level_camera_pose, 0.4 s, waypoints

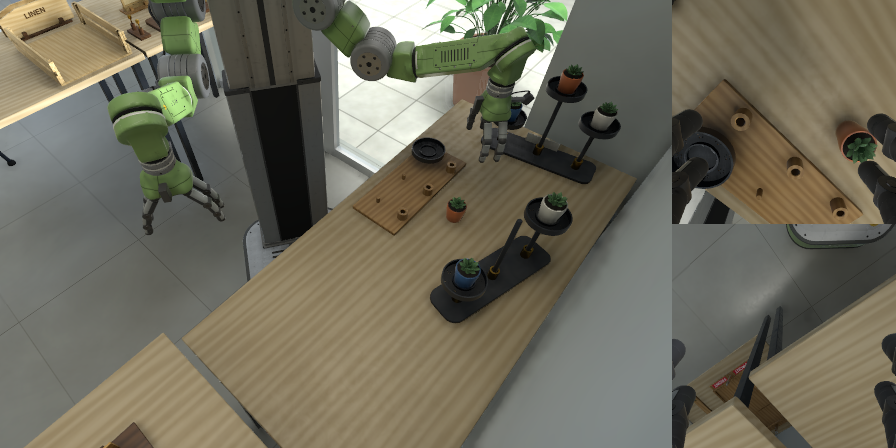R -334 689 568, 0 100 0, 97 0 22, 126, tips 18 -74 147, 18 74 147, -18 74 147, -18 -74 147. L 367 751 861, 0 100 0, 6 0 -100, 110, tips 19 63 147, 18 -63 147, -18 -63 147, -18 63 147. Base. Camera 930, -2 79 62, 100 2 0
R416672392500600500597500522126t500500500i500500500m500500500r500500500 L592688465500600500506500400110t500500500i500500500m500500500r500500500 B500500500

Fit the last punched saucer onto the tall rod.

L568708491500600500506500400110
